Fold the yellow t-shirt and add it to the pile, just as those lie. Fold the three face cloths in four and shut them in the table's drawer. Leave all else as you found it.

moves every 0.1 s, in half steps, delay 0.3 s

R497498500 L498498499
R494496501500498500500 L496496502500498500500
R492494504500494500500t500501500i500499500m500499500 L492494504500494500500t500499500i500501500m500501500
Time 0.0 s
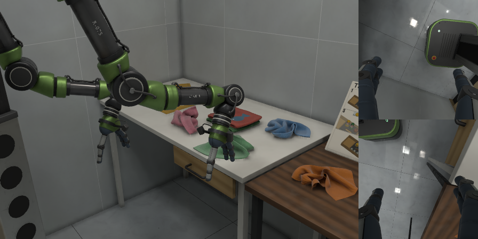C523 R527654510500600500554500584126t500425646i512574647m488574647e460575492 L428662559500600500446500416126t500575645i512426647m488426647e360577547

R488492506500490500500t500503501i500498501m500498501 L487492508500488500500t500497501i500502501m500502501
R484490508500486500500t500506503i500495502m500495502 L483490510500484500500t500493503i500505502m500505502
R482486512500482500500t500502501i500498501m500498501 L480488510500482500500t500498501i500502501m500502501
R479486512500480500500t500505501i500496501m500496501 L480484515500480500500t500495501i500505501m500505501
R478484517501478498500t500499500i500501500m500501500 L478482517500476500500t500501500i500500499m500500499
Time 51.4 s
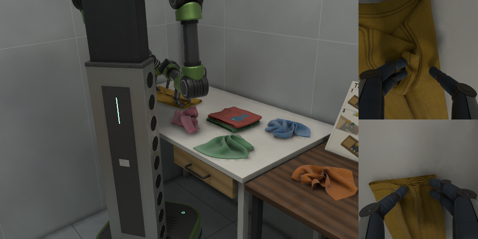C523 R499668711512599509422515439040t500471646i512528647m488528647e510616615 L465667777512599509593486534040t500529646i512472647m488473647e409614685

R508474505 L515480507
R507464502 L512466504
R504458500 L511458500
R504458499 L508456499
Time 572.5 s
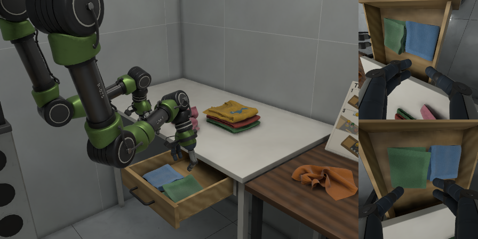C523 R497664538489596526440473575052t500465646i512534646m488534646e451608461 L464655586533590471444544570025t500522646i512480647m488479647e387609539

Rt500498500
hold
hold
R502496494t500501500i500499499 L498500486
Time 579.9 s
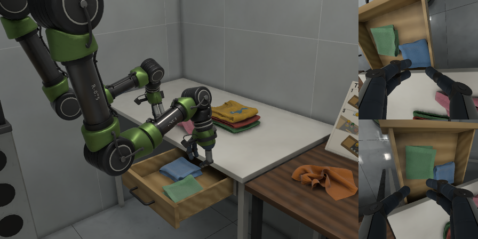C523 R510653523482592535442461572028t500476646i512522646m488522646e451608453 L473648593516597479467525591025t500522646i512480647m488479647e396605544

R498448499e502450501 L498450499e502450501
R498450499e502450501 L498450499e502450501
R498452499e502450501 L498454499e500450500
R498462499e500450500 L498462499e500450500
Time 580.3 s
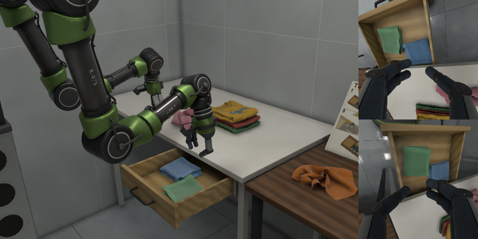C523 R510642523482592535442461572028t500476646i512522646m488522646e451599453 L472637593516597479467525591025t500522646i512480647m488479647e397596544

hold
hold
hold
hold
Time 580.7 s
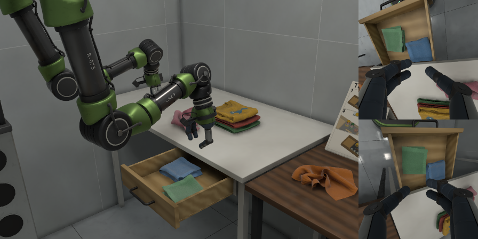C523 R510634523482592535442461572028t500476646i512522646m488522646e451590453 L472629593516596479468525591025t500522646i512480647m488479647e396587544

hold
hold
hold
B501505500
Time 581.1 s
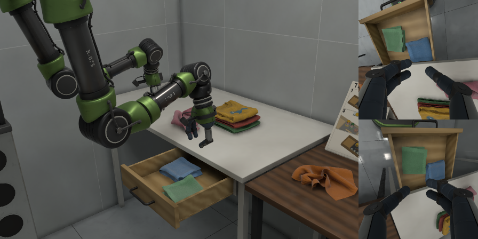C523 R510634523482592535442461572028t500476646i512522646m488522646e451588453 L472629593516596479467525591025t500522646i512480647m488479647e396585544

B503514500
B506525500
B508534501
B510543501
B512550501
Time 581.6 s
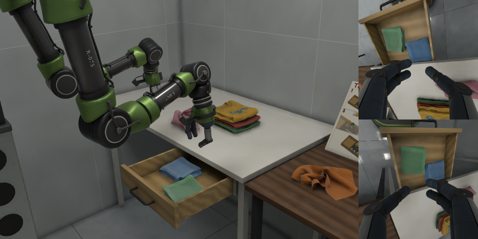C523 R509634524482592536443460572028t500476646i512522646m488522646e450588455 L472629594516597480467525591025t500522646i512480647m488479647e395585546

L497498500 B514556501
B514560501
B515563501
B515564502
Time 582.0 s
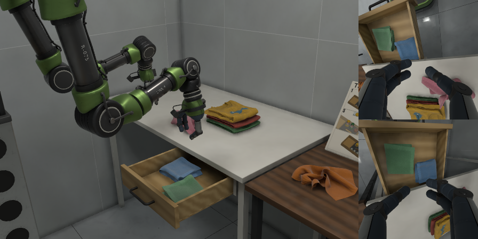C523 R501634542482592535442461572028t500476646i512522646m488522646e442588473 L463629612516597479467525591025t500522646i512480647m488479647e387585563

B515563502
B514561501
B514558501
B513553501
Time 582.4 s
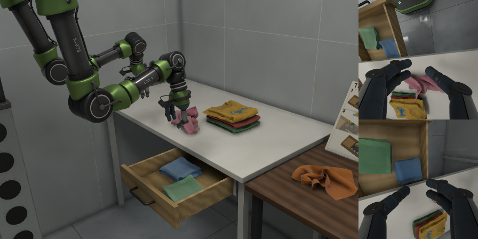C523 R489634568482592535442461571028t500476646i512522646m488522646e430588498 L451629638516597479467525591025t500522646i512480647m488479647e375585589

B511546501
B509538501
B507529501
B505520500
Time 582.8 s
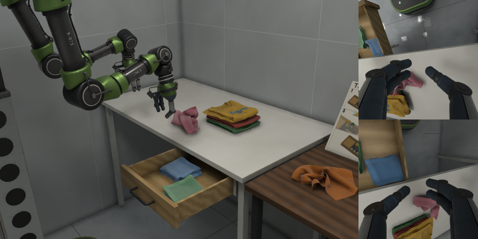C523 R477634593482592535442461571028t500476646i512522646m488522646e419588522 L439629663516596479467525591025t500522646i512480647m488479647e363585612

B502510500
B504504500
B511505500
B522510500
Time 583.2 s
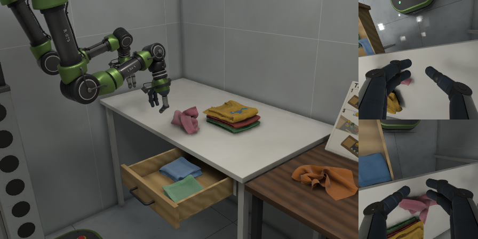C523 R471634605482592535441461571028t500476646i512522646m488522646e413588535 L433629675516596479466525591025t500522646i512480647m488479647e357585625

B532515501
B541519501
B547523501
B550524501
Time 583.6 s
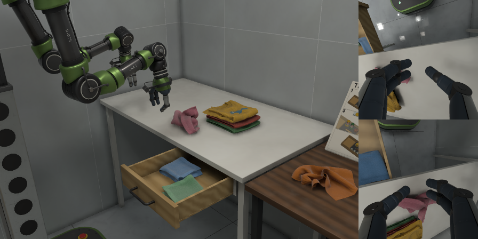C523 R472634609482592536442461571028t500476646i512522646m488522646e415588540 L434628678516597480466524591025t500522646i512480647m488479647e359585630

B550523501
B547522500
B542520500
B535516500
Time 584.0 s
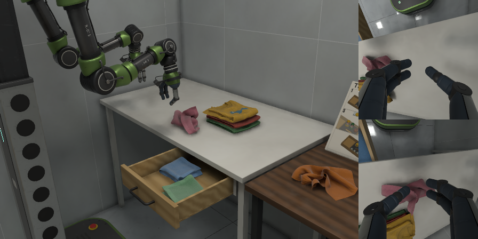C523 R482634631481592535441461571028t500476646i512522646m488522646e425588561 L444630701516596479466525591025t500522646i512480647m488479647e369585650

B526512501
B515507501
hold
hold
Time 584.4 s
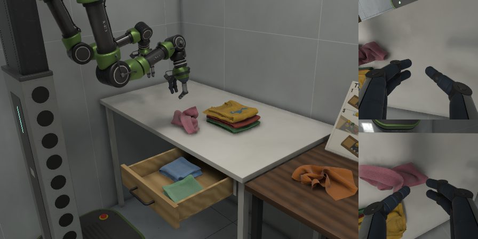C523 R491634650481592535441461571028t500476646i512522646m488522646e433588579 L453629720516596479466525591025t500522646i512480647m488479647e377585669

hold
hold
hold
hold
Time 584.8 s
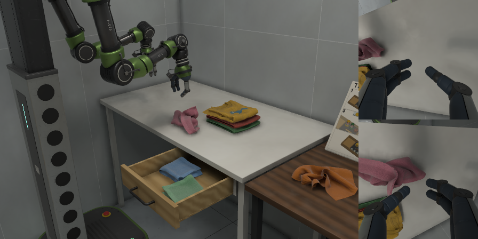C523 R493634654481592535441461571028t500476646i512522646m488522646e435588583 L454629723516596479466525591025t500522646i512480647m488479647e379585672

hold
hold
hold
hold
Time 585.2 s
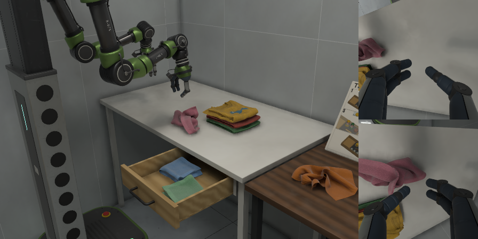C523 R493634654481592535441461571028t500476646i512522646m488522646e436588583 L454629723516597479466525591025t500522646i512480647m488479647e379585673

hold
hold
R504500498497502497500m500501500
R507500495494504495500t500498499i500502500m500502500
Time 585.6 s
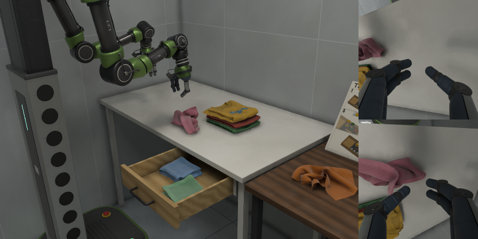C523 R493634653481592535441461571028t500476646i512522646m488522646e435588583 L454629723516597480466525591025t500522646i512480647m488479647e379585673

R511502493490508490500
R513504490487510487500t500497500i500503500m500503500
R517510488484512485500
R522516489483514483500t500497500i500503500m500504500
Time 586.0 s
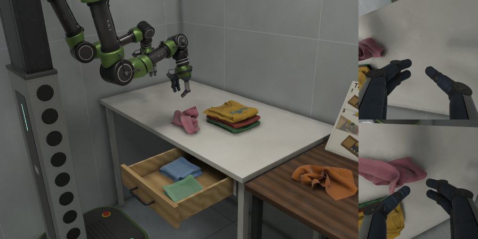C523 R494634653483593534441463572029t500476646i512523646m488522646e436588583 L454629723516596479466525591025t500522646i512480647m488479647e379585673

R520522491481514482500
R521526494481514482500t500496500i500504500m500504500
R518530494481514482500
R519534495481514482500
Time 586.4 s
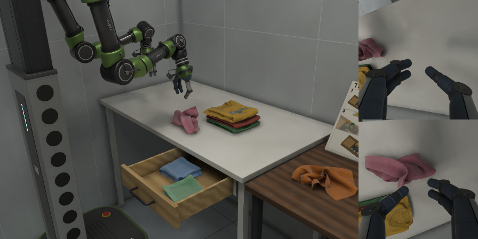C523 R497636652493596526444475579035t500473646i512526646m488525647e436588585 L454629723516597479466525591025t500522646i512480647m488479647e379585673

R517540495483512486500
R517546495488510490500i500501500m500501500
R515552497
R514558499
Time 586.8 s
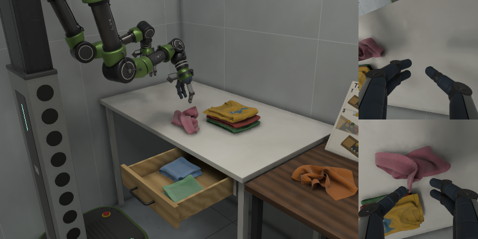C523 R501642650506599514450491586042t500470646i512529646m488529647e437587588 L454629723516597479466525591025t500522646i512480647m488479647e379585673

R511554499
R507542501
R503526500
hold
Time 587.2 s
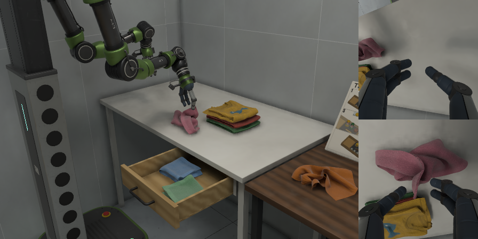C523 R505651650511599508453498588043t500469646i512530646m488530647e440586591 L454629723516596479466525591025t500522646i512480647m488479647e379585673

hold
hold
Rt500504500i500496500m500496500
Rt500505500i500495500m500495500
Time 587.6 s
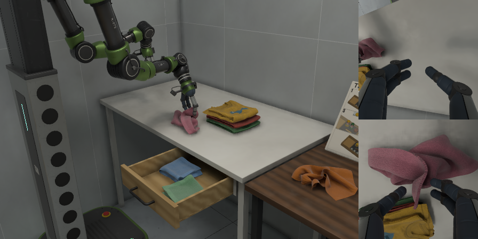C523 R506657650511599508453498588043t500469646i512530646m488530647e441586593 L454629723516597479466525591025t500522646i512480647m488479647e379585673

Rt500505500m500495500
Rt500501500i500499500m500499500
Rt500506498i500496499m500495499
Rt500502500i500497500m500498500
Rt500505498i500496499m500496499
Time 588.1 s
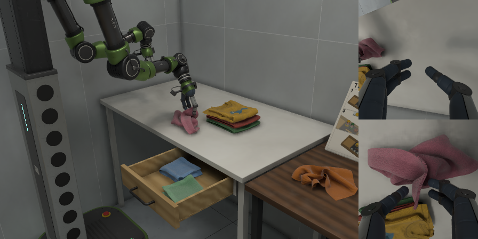C523 R506657650511599508453498588034t500474646i512526646m488525647e441586593 L454629723516596479466525591025t500522646i512480647m488479647e379585673

Rt500499501i500499501m500500501
Rt500504499i500498499m500496499
Rt500501501i500498500m500498500
Rt500503500i500496500m500495500
Rt500503501i500497501
Rt500503501i500497501m500496501
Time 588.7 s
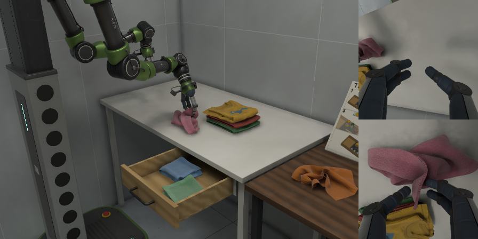C523 R506657650511599508453498588027t500478645i512522646m488522646e441586592 L454629723516596479466525591025t500522646i512480647m488479647e379585673

Rt500503500i500496500m500497500
Rt500508497i500493498m500493498
Rt500501500i500498500m500499500
Rt500505499i500497499m500496499
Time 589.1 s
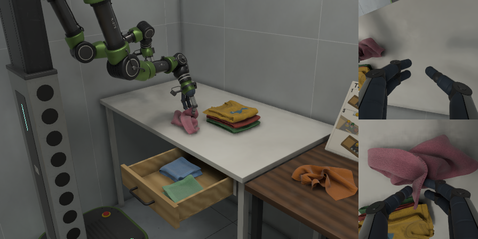C523 R506657650511599508453498588019t500482645i512519647m488518647e441586592 L454629723516596479466525591025t500522646i512480647m488479647e379585673

Rt500500502i500499501m500499501
Rt500503501i500497501m500496501
Rt500503501i500497501
Rt500505500i500495500m500495500
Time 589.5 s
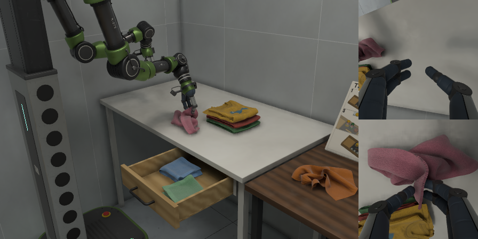C523 R506657650511599508453498588011t500486645i512515646m488514646e441586592 L454629723516596479466525591025t500522646i512480647m488479647e379585673

Rt500505500i500495500m500494500
Rt500505500i500495500m500494500
Rt500505500i500495500m500494500
Rt500506499i500494499m500493499
